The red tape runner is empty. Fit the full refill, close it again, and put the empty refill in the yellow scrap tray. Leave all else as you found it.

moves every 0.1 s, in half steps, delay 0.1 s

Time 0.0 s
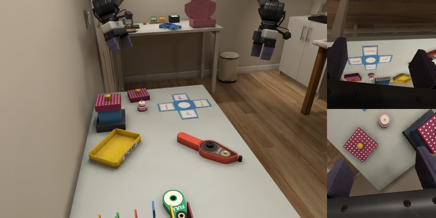C529 R452567497536589473463487408094e421539589 L597581497483597483505484401094e633547580

hold
R505500510 L500490500
R514500527 L500474500
R523500550500498500500 L500464500
R532500567 L502466501
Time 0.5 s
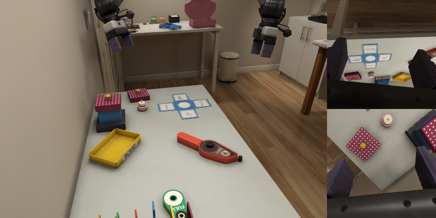C529 R454567501536589473463486408094e420539591 L597577496483597483505484401094e634547579

R536502579500496500500 L500476500
R539502585
R539500582
R535500573500498500500
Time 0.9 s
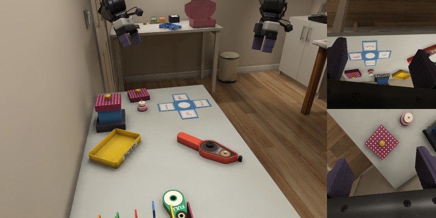C529 R461567518536589473465486407094e420541605 L597573496483597483505484401094e634546578

R528500557501496498500
R520500543
R511500523
R505500510
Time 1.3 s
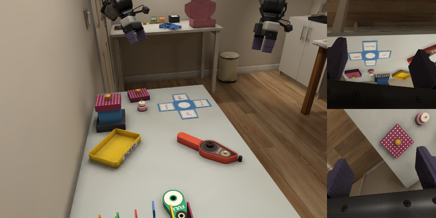C529 R466567528537589474467486407094e421541616 L597573496483597484505484401094e634546578

R502500501
hold
hold
B501500499
B505500497
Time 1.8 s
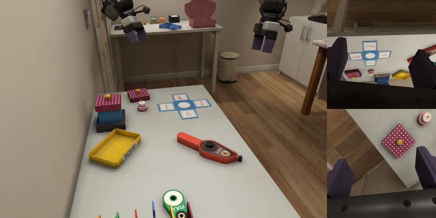C529 R467567530537589474467487407094e421541617 L597573496483597483505484401094e634546578

B510500494
B515500491
B520500487
B526500484
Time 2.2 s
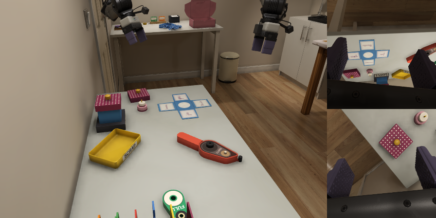C529 R466567526537589473465487407094e421541615 L595573491482597484503484401094e634546573

B531501482
B535501479
B540501476
B544503473
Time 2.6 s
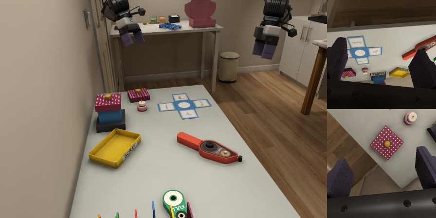C529 R463567518535589471460487410094e423541609 L589573474481597485497484401094e633546556

B548505471
B553505469
B557506467
B560509465
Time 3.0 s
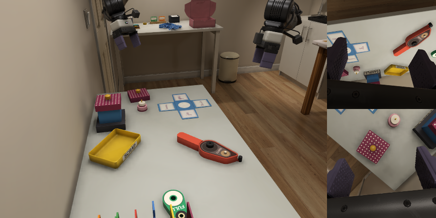C529 R458567504532589468452487413094e426541599 L580573450480597487488484402094e631546528

B562512463
B565513461
B567515460
B569518459
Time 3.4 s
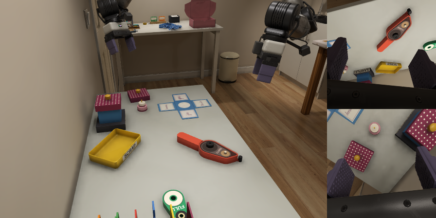C529 R454567489529589465444487419094e432541585 L571573423479597489479484404094e628546492

B570521459
B571524458
B571526457
B570528457
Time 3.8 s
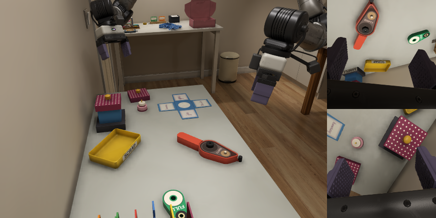C529 R450567468524589461433487427094e441541569 L556573387478597492465484408094e624546452

B569530457
B568532457
B566534458
B562536459
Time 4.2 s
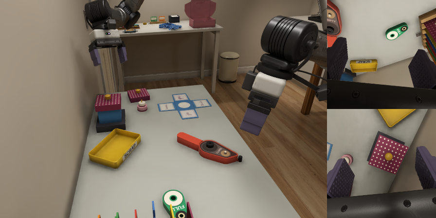C529 R448567450519589459424487436094e451541551 L543573356477597495454484413094e618546412

B560536460
B557536461
B553537463
B549536464
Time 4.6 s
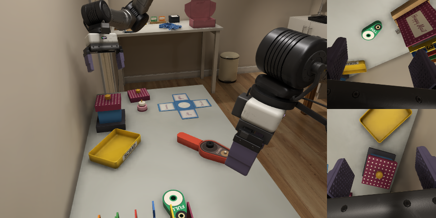C529 R448567434514589457417487446094e463541534 L531573329476597497444484419094e611546376

B545535466
B542534468
B538533470
B534531473
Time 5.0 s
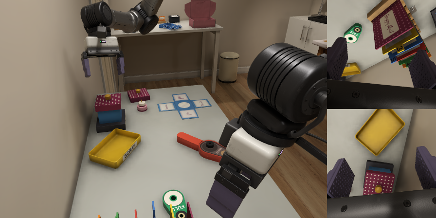C529 R449567424510589456412487454094e474541519 L522573312476597500437484424094e605546346

B530528475
B526525478
B522523481
B518520484
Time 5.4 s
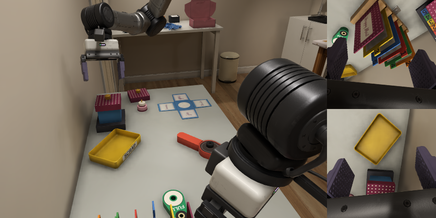C529 R451567414506589455409487461094e482541508 L515573296476597502431484430094e601546326

B515516486
B512512489
B508509493
B504505496
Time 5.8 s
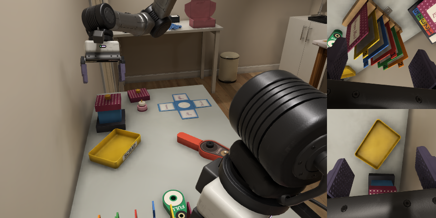C529 R452567410505589455407487464094e487541502 L511573290476597502428484432094e598546315

hold
hold
hold
hold
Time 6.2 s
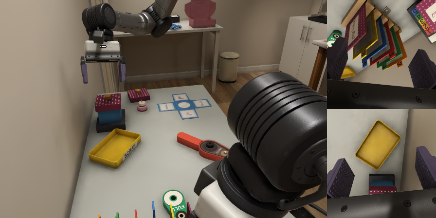C529 R452567409504589455407487465094e488541501 L511573289476597503428484433094e597546313

hold
hold
R509506501499498497460 L504502521496518500460
R521512501499494494460 L508506545489540498460
R531518503496490491460 L514510569483566497460
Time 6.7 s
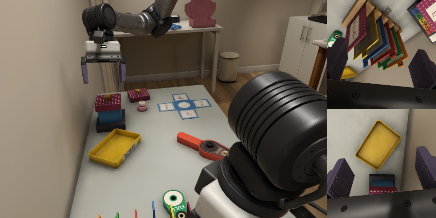C529 R452568409505589455407487464094e489541501 L511573290476597502425483436094e598546313

R536522503496486488500 L514512584482586496460
R542526505495486485465 L516514592480596495463
R549530504493486484500 L517514598480598495500
R553534505493486484500 L520512601483600494500e507490485
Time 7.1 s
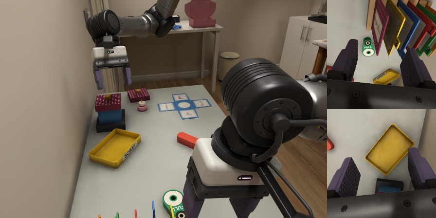C529 R460572410517587453410494456069e492541503 L514576307481598502402481491061e603546313

R553534505494486487500 L518512600484600495500e498488485
R553534505494486487500 L516512599484600495500e488488488
R555534506492486486500 L517514602487598494500
R555534506492486486500 L517514602487600494500
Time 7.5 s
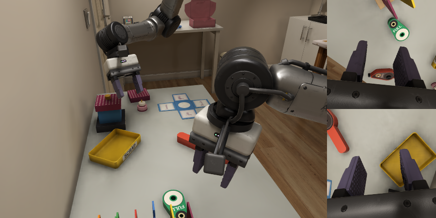C529 R470579411529583452414500449052e498542504 L517578326485599501417487554042e603544310

R553532505491486485500 L518514600488600493500
R553532505491486485500 L518512600490600494500
R553532505492488486500 L516512599491598495500
R553532505491488488500 L518512600494600494500e442490507
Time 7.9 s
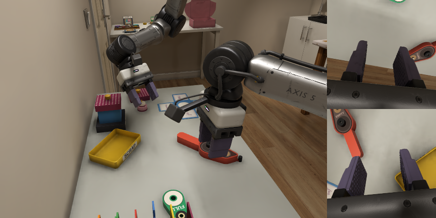C529 R483587412545575450421506439052e503542506 L521581351491600500484498599042e595543310

R553532505490488487500 L518512600495600492500e432488512
R553532505490488487500 L516512599495600492500
R555534506490488487500 L517516602497600493500
R552534506490490489500 L517524598499600494500
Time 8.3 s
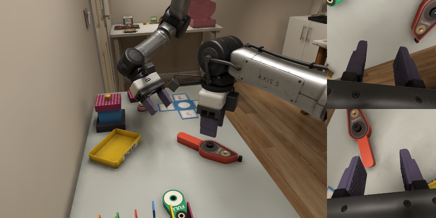C529 R495594413556566450428509431052e508544505 L524584372497600500555502583042e582541313

R551532505491490495500 L516534592498600496500
R547530503493492500500 L513552581499600497500
R542528505492492505500 L510566567500600500500
R536526503492494505500 L508576545502600501500
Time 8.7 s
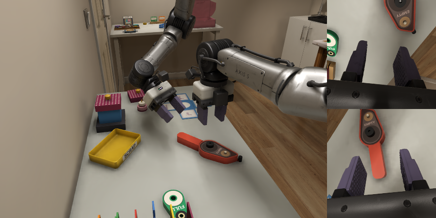C529 R506601414562560450433507426052e514545505 L528592392500600499597500524042e567540321

R528520503494494506500 L505576526502596501500
R521514501494494506500 L501562510500578500500
R515510502 L499542502500554500500
R509506501 L500522500500528500500
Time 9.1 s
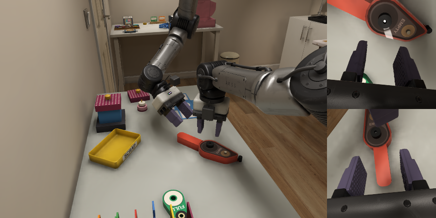C529 R512605415563560450437501422052e518545505 L529607399500600500591500458042e559537327

hold
hold
hold
hold
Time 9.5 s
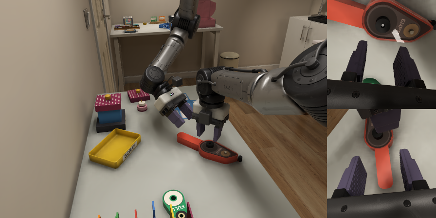C529 R513606415563560450437500422052e518545505 L529610399500600500585500447042e557537327

R503522502499500502500 L508506517
R509544505 L513516532500502500500
R511558505 L514538530
R504562500 L508556514
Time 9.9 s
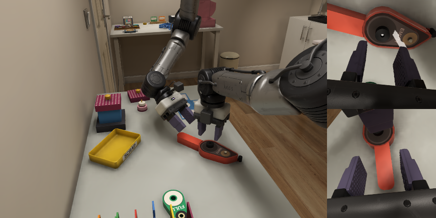C529 R515612416562560450437500422052e519546504 L530613403500600500584500446042e557539330

R501556498 L502554504
R500542500 L502540501
R499522502 L499520502
L498506499
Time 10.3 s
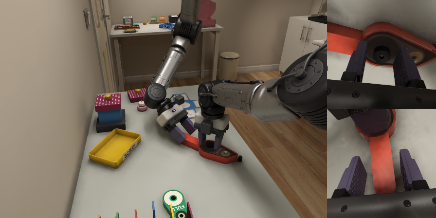C529 R515622416562560450437500422052e520550499 L531622404500600500584500446042e560543335

R500500500
R500500500500500500460
R500500500500500500460
R500500500500500500460
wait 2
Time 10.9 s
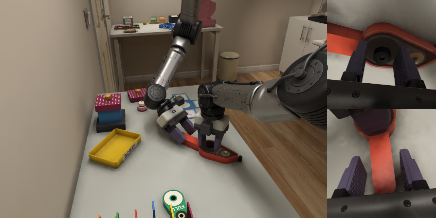C529 R515623416562560450437500422052e520550498 L531623404500600500584500446042e560543335

R500500500500500500460
R500500500500500500463
hold
hold
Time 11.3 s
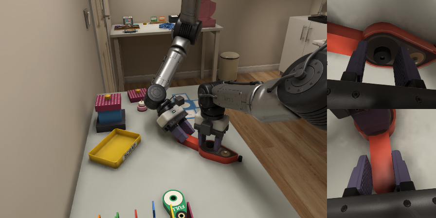C529 R515623416562560450437500422032e520550498 L531623404500600500584500446042e560543335

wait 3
L501502498
L501502498500500500460
L503502499500500500460
L502500501500500500460
L500500500
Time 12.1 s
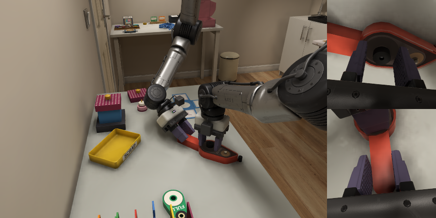C529 R515623416562560450437500422031e520550498 L531623404500600500584500446042e560543335

L500500500500500500466
hold
L500500500500492500500e498498499
L500500500500454500500
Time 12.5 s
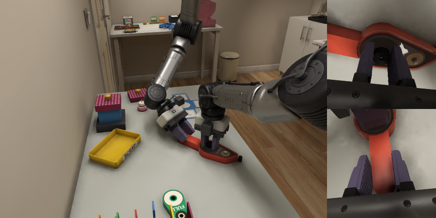C529 R515623416562560450437500422031e520550498 L531623404500600500584500446024e560543335

L498500499500412500500
L501500498501392498500
L500500500500388500500
L500500500500388500500
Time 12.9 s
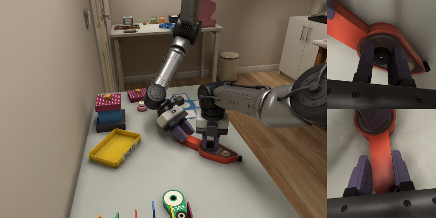C529 R515623416562560450437500422031e520550498 L531623404500600500600500496023e568549336

L500500500500388500500e558534524
L500500500500388500500
L500500500500388500500
L502500501500388500500
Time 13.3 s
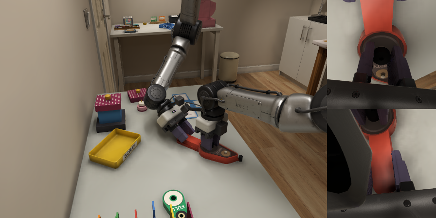C529 R515623416562560450437500422031e520550498 L531623403500600500577500564023e581557342

L500500500502388501500e554526545
L500500500502390501500
L499500502500388500500
L499500502500388500500e547516557
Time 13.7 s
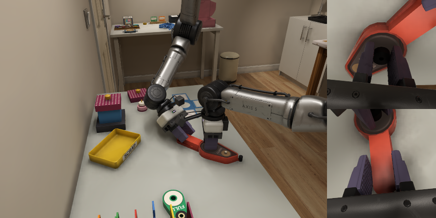C529 R515623416562560450437500422031e520550498 L531623403500600500496500600023e593563352

L499500502502388501500
L500500500502388501500
L501500503502388501500e538506568
L499500502502390501500
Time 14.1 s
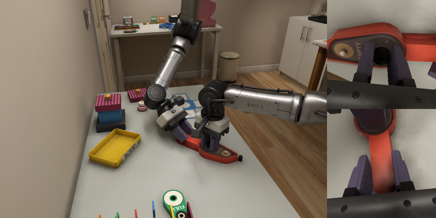C529 R515623416562560450437500422031e520550498 L531623403500600500423500564023e603566366

L499500502502396501514
L499500502500430500500
L499500502500478500500
L498500499501538503500e489504465
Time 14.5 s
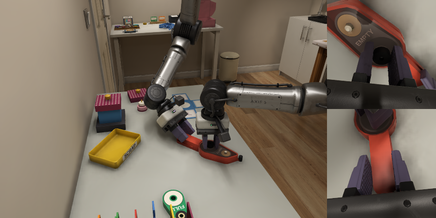C529 R515623416562560450437500422031e520550498 L532623404501600500400501499029e608565379

L498498499501586503500
L499498497500610500500
L499500502500614500500e461496426
L499502502500614500500
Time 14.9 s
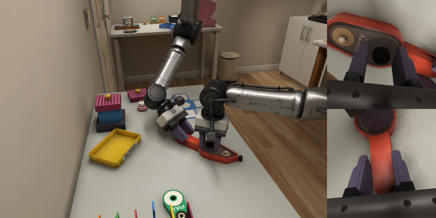C529 R515623416562560450437500422031e520550498 L531623403500600500412500547037e605566369

L500500500500612500500
L500500500500612500500e450484436
L500500500500612500500
L500500500500614500500
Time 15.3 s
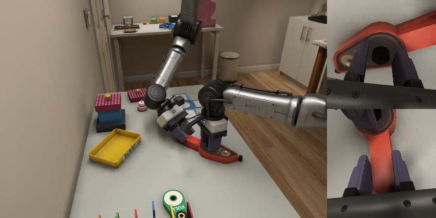C529 R515623416562560450437500422031e520550498 L531623404499600500476500597037e595564355

L501500503501614498500
L500498500500612500500e439470453
L500500500500612500500
L500500500500612500500
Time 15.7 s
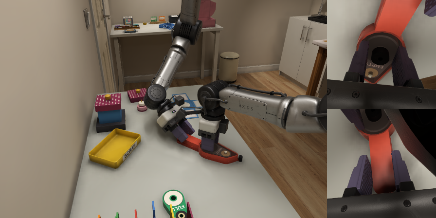C529 R515623416562560450437500422031e520550498 L531623404500600500547500588037e584558344

L499500502500612500500
L500498500500612500500
L500500500500612500500e433458480
L500500500500614500500
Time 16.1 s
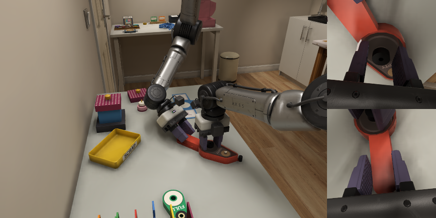C529 R515623416562560450437500422031e520550498 L531623404500600500599500515037e571551337

L498500499500614500500
L500498500500612500500e467476496
L500500500500612500462e493494500
L504500500500614500500e504502500
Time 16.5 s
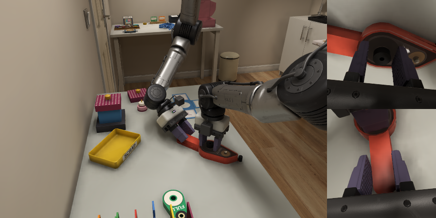C529 R515623416562560450437500422031e520550498 L531623403499600500583500444037e559543335

L500500500500606500500e500500500
L500500500500566500500
L498500499500524500500
L500500500500504500500
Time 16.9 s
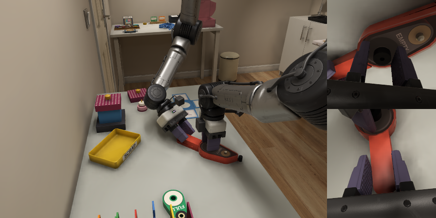C529 R515623416562560450437500422031e520550498 L531623404500600500518500402031e559543335

hold
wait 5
L501500503
hold
hold
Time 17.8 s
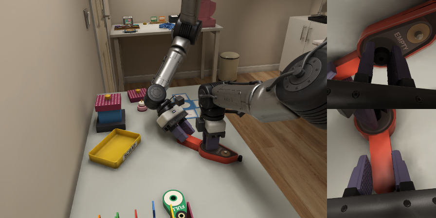C529 R515623416562560450437500422031e520550498 L531623403500600500516500401022e559542335

hold
L500500500500454500500
L500500500500408500500
L500500500500388500500
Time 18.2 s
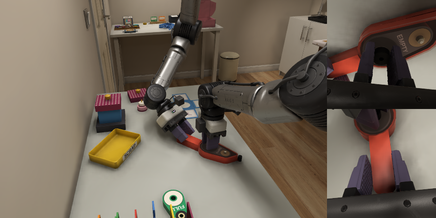C529 R515623416562560450437500422031e520550498 L531623404500600500528500404022e561544335

L500500500500388500500
L500500500500388500500
L500500500500388500500
L500500500500388500500
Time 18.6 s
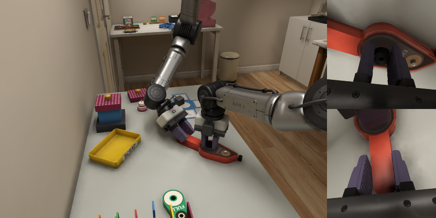C529 R515623416562560450438500422031e520550498 L531623404500600500590500456022e574553339

L500500500500388500500
L500500500500388500500
L500500500500388500500
L500500500500386500500
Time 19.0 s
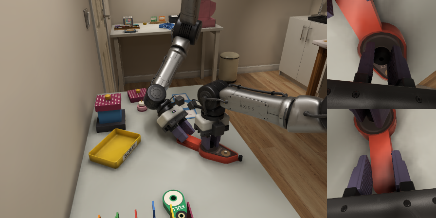C529 R515623416562560450438500422031e520550498 L531623404500600500589500545022e587560347

L500500500501388498500
L500500500501388498500
L499500502500388500500e543512559
L501500503500388500500
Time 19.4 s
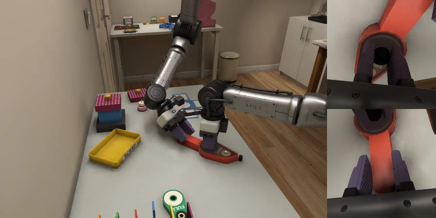C529 R515623416562560450438500422031e520550498 L531623403500600500526500597022e598565359

L499500502502390501500
L499500502502388501500
L499500502502388501500e530498573
L499500502502388501500
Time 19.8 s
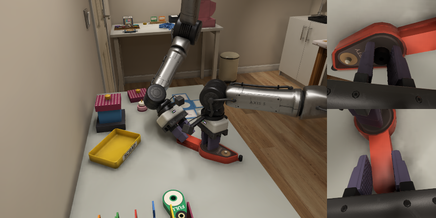C529 R515623416562560450438500422031e520550498 L531623404500600499456500590022e606566374

L499500502502388501500
L499500502502388501500e516486580
L499500502502396501516
L499500502502430501500
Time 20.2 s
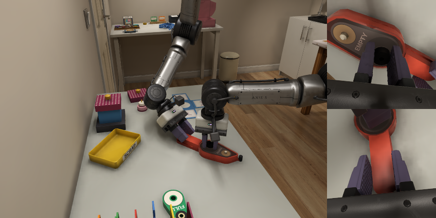C529 R515623416562560450438500422031e520550498 L531623404500600500402500519022e611564390

L499500502502476501500
L499500502502536501500
L497498501500586500500e493516432
L498498499499610502500
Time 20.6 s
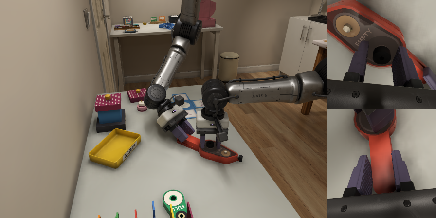C529 R515623416562560450437500422031e520550498 L531623404500600500400500509038e611563395

L498500499500614500500
L500500500500614500500
L498500499500614500500e470506418
L500500500500614500500
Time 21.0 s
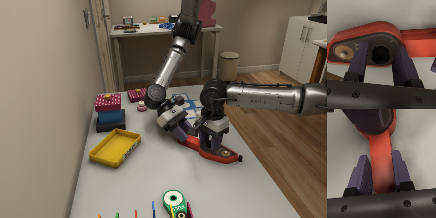C529 R515623416562560450437500422031e520550498 L531623404500600499438500579038e608566378

L500500500501614498500
L499500502501612498500
L500500500500612500500e453488431
L500500500500612500500
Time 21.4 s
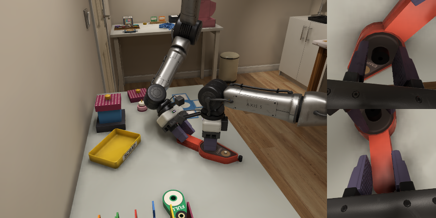C529 R515623416562560450437500422031e520550498 L531623404500600500518500598038e600565362

L500500500500612500500
L499500502502612501500
L499500502501612498500
L500498500500614500500
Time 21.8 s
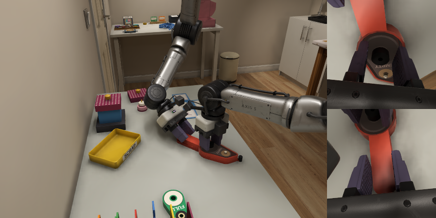C529 R515623416562560450437500422031e520550498 L531623404499600500585501553038e590562349

L500498500500612500500
L500500500500612500500e434464462
L499500502500612500500
L500500500500612500500
